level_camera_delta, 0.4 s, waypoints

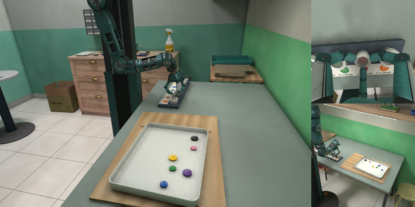R 108 462 1158, 0 100 0, -78 0 -63, 36, tips 0 -27 136, 22 13 136, -23 13 136. Base. Camera 509, -2 41 91, 100 4 0

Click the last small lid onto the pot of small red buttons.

R500511500500500501485t500511494i485491491m516491491 B500500500
